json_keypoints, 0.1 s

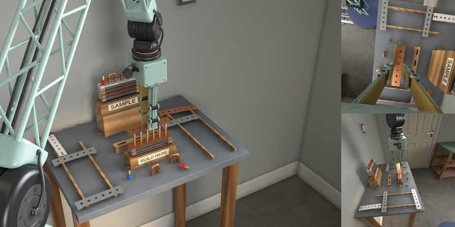R 554 -545 960, 0 0 -100, 100 0 0, 31. Base. Camera -597 18 1795, 74 -41 -53, -49 -87 -1
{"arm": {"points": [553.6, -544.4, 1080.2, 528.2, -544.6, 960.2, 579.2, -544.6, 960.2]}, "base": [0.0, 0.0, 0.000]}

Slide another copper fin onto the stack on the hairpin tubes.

{"arm": {"points": [554.6, -546.8, 1067.4, 532.7, -546.2, 947.6, 575.1, -546.3, 947.3]}, "base": [-0.2, 0.0, 0.000]}
